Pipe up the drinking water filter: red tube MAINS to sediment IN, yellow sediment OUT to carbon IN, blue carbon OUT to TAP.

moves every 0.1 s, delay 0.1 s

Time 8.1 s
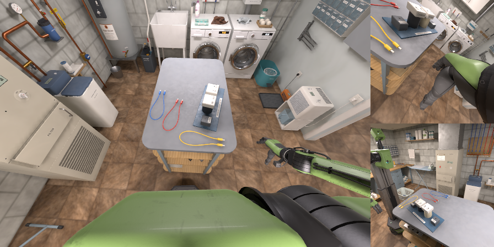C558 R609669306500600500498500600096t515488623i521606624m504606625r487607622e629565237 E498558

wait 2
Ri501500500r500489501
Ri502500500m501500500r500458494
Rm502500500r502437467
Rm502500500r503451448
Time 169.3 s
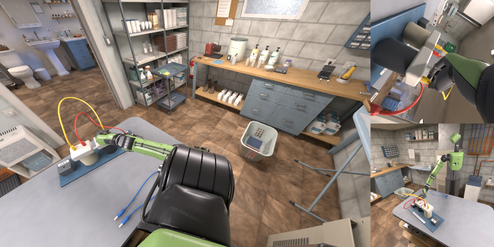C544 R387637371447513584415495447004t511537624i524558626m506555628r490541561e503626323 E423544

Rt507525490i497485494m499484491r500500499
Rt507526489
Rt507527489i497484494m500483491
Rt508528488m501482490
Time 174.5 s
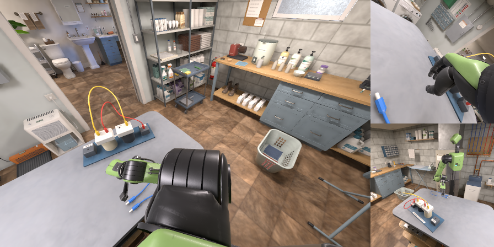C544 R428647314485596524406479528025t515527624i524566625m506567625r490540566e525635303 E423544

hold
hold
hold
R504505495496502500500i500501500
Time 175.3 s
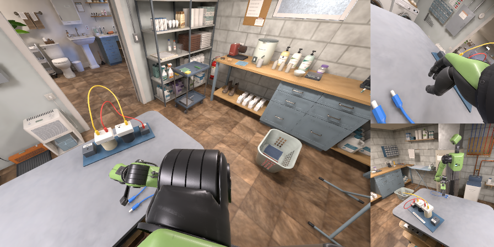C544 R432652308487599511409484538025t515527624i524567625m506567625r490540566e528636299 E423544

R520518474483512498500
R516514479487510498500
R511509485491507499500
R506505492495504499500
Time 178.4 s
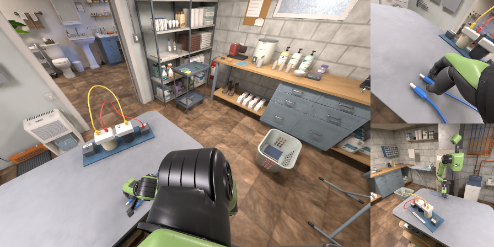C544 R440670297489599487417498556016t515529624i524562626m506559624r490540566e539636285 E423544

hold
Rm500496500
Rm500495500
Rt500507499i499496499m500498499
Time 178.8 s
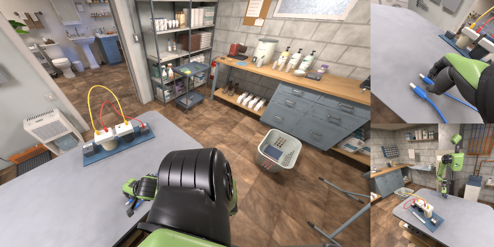C544 R440670297489599487417498556015t515529624i524562626m507556625r490540566e539636285 E423544

Rt501518495i498491497m499495497r500500498
Rt502527490i498487495m499490495r500500497
R502502499t503527489i498487495m499488494r500500497
R502500499m499487494r500500497
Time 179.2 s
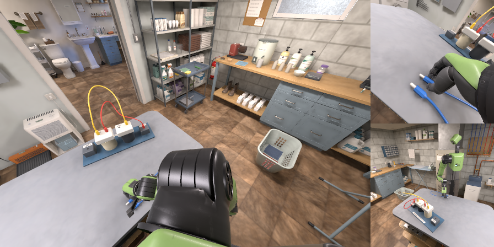C544 R440670297489599487417498556010t515533624i524559625m506557624r490540564e539636285 E423544

R501497499t503525490r500500497
R500491499r500500497
R499486500t502517494i498491497m499490495r500500497
R500483500501500500500r500501497
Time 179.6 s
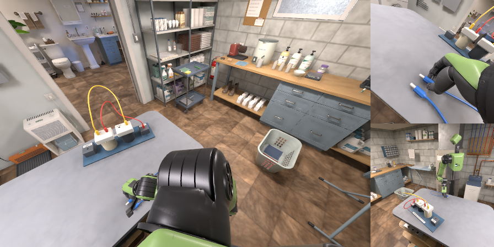C544 R440668296490599487417499556010t515533624i524559625m506557625r490540560e539636285 E423544

R500482500
R500483500m499490496r500501498
R500487500
R500492500500500500500
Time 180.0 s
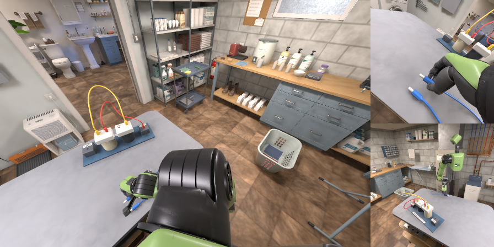C544 R440661296490599489417498556010t515533624i523560625m506557625r490541557e537636286 E423544

R499495500i499491497r500502499
R500498500500500500500
hold
hold
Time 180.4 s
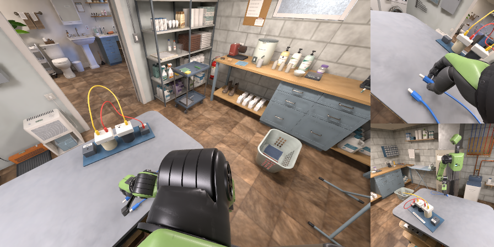C544 R440659296490599489417498556010t515533624i524559625m505556625r490543556e536637287 E423544

hold
R489501500497504502500
R477501500493508504500
R461501500490512506500
R450500501487515508500
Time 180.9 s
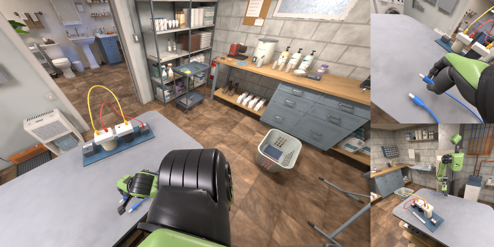C544 R435659296486598485421498561010t515533624i524559625m505556625r490543555e531638286 E423544

R443497501486515510500
R441494500486513511500t501519493i498490496m500489494
R441491501489510512500t502522492i498488496m500488494
R441489502492507512500t502525490i498487495m500487492
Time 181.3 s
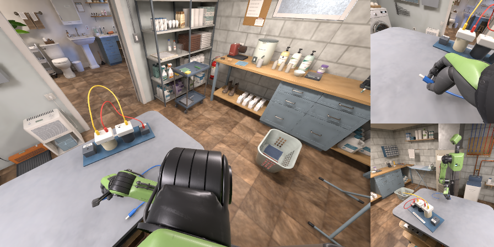C544 R415659296471592472433502575010t515533624i524559625m505556625r490543556e512642282 E423544

R441487504496503512500m499487493
R442485506499501513500
R443484510504498514500i497489496
R444482514510495514500
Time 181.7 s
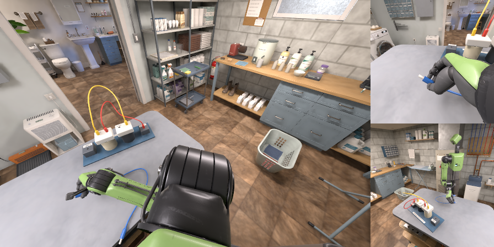C544 R386653297452581466440497580009t514533623i524558625m505556625r490543556e493641281 E423544

R447481519516493515500
R450480523521492516500
R457481527525492514500
R463481529528493513500
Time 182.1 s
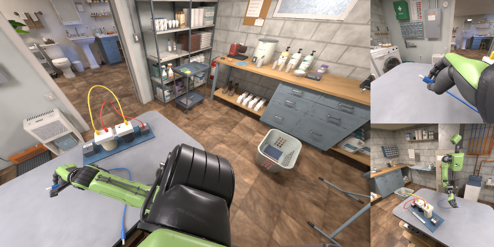C544 R362645305438575477436469571009t514533623i523559625m504556625r490543556e478637285 E423544

R471483529530494511500
R478486530532495509500
R483488529532497506500
R487490529531498505500
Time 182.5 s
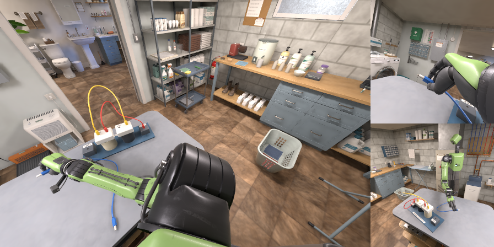C544 R348637317427569502439434543009t514533623i523559625m504556625r490543556e469632291 E423544

R491491529531500503500t503521493i499489496m501488494
R495494528531501500500t502517494i499491497m501490495
R498496526531502498500t502516495
R500499525531502496500
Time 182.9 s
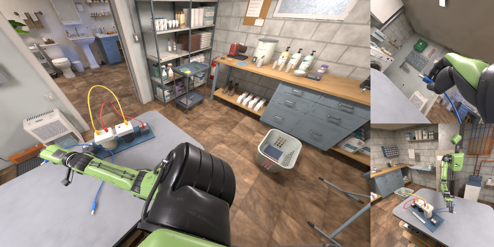C544 R344633331425558531441420508009t515533624i523559625m505556625r490543556e465628297 E423544

R502502525531503493500m500491496
R505505523530503491500
R507507521529503488500
R508510520528503486500
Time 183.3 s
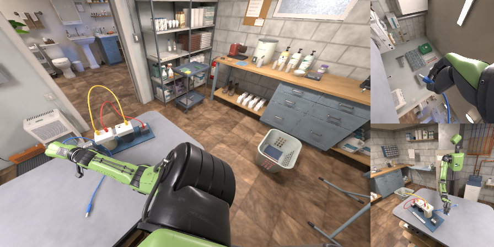C544 R345633342431545557433430475009t515532624i523559625m506555625r490543556e464626300 E423544

R509512518528503484500
R510513516527502483500
R512514514526502482500t500517494i499492497
R513514514525501481500
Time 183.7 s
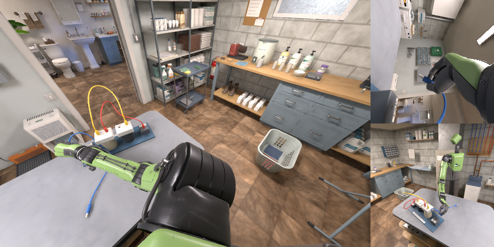C544 R349638351443531576419461455009t515532624i523559625m506556625r490543556e465626303 E423544

R513514512523500481500
R512513510521499482500
R510510508517499485500
R507506505512499490500
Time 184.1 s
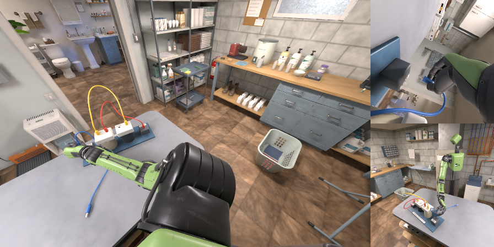C544 R355643356450518585414501449009t515532624i524558625m506556625r490543556e468627304 E423544

R503503503506499495500
R501501501
hold
R500500500500500500500
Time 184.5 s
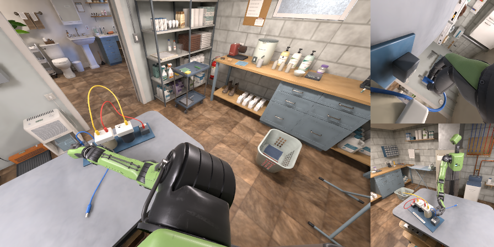C544 R357645358450513586415515449009t515533624i524558625m506556625r490543556e469627304 E423544

R500501500499500501500
R501504500497500505500
R502507499494500508500
R501509499495500506500
R500509500
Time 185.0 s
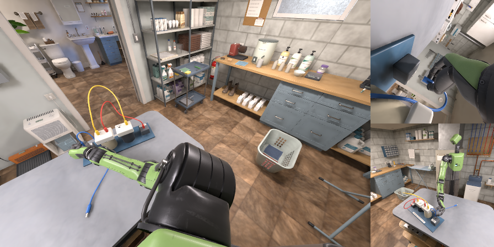C544 R357647358450514585415508448009t514533624i524558625m506556625r490543556e470627304 E423544

R500508500
R500507500
R500506500
R500505499m500490494
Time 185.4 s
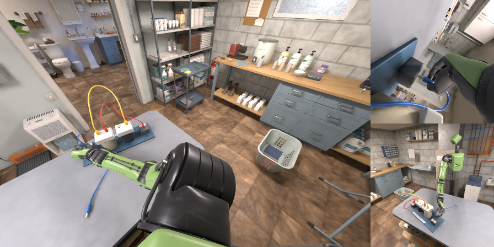C544 R357650358449515585415505448009t514533624i524558625m506556625r490543556e469627304 E423544

R500504499
R500504500
R501504500t502519493i498491496m499489494
R501504500t502522492i498490496m499487494
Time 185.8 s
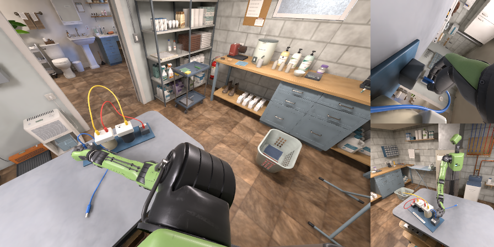C544 R357651358449514585415505448009t514533624i524558625m507556625r490543556e468627304 E423544

Rt503525491i498489496m499486493
Rt503524490
hold
hold
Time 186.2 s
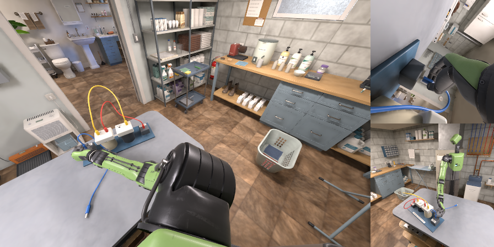C544 R357651358449514585415505448009t515533624i524558625m508556625r490543556e468627304 E423544

Rt503529487i497487494m496484491
R501505501t504533485i497485494m496482490
R501509502498500500500t504534484i497485493
R502512502497500501500m496482489
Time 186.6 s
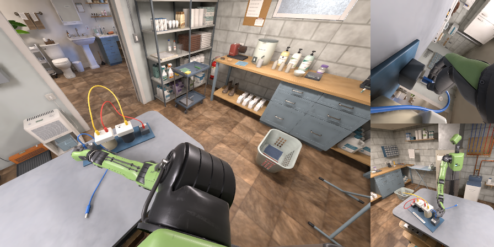C544 R356651358449514585415504448008t515533624i523557624m509556625r490543556e468627304 E423544

R502514502m497481489
R501513502498500499500
R501513501
hold
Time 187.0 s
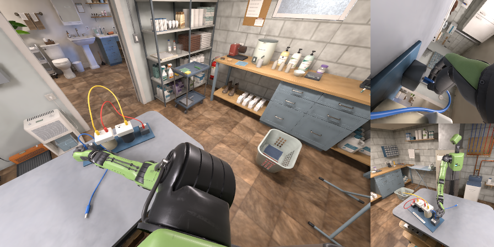C544 R356653358449514585415501448008t513534623i521558624m506556625r490543556e467626305 E423544

R501506501499500499500
R501500501500500500500
R501499501
hold
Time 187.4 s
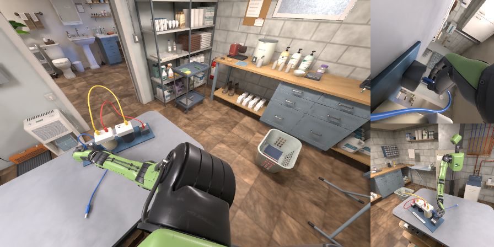C544 R357653358449514585415501448008t513534623i521557624m506556625r490543556e468627304 E423544

R500499500
Rt505531486i499486495m499482490
Rt504523491i500490497m499486492
hold
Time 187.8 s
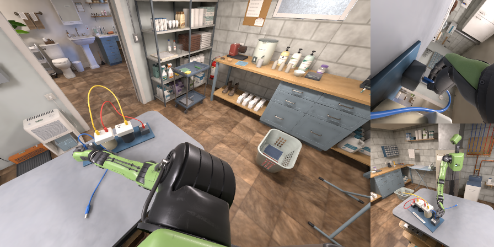C544 R357653358449515585415501448008t514534623i522558624m506556624r490543556e468627304 E423544

Rt504526489i499487495m500487494
hold
hold
R500500501t503523491i497489496m500489495r500499501
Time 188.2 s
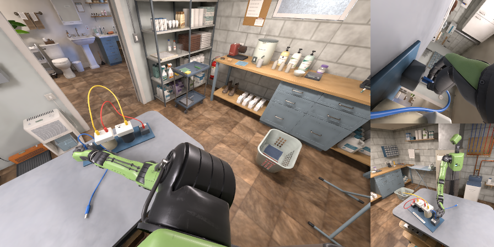C544 R357653358449514585415501448008t515533624i524558625m506556625r490543556e468627304 E423544

Rt501512497i498497499m500498498r500498504
Rt500498500i500507500m500508500r500500507
Rt500493500i501509500m500512500r500498508
Rt500491500i501509500m500511500r500498506
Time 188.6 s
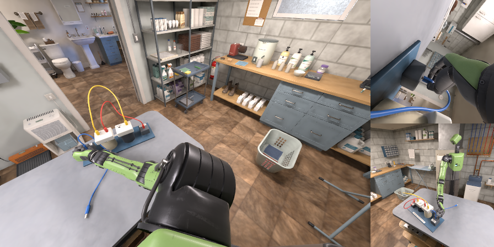C544 R357653358449514585415501448011t515533624i523560625m506559625r490542560e468627304 E423544

Rt500493501m500506501
Rt500498501i500501501m500501501
Ri500499500m500499500r500500501
R500498500
R500494500499500502500
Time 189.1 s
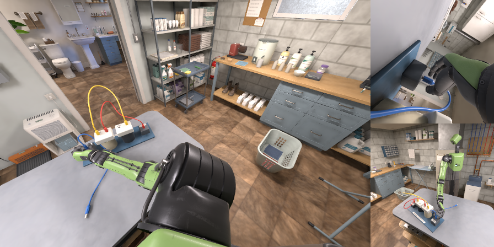C544 R357653358449514585415501448028t515525625i524568626m506568626r490540566e468627304 E423544

R500492500499500503500
R501491501499500504500
R501493501500499504500
hold
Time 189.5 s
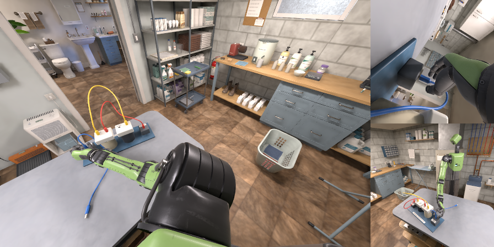C544 R357650358448514584415497448027t515526625i524567625m506568625r490540566e469627304 E423544

R500500500500500501500
hold
hold
Rt500506499i500496500m500496500
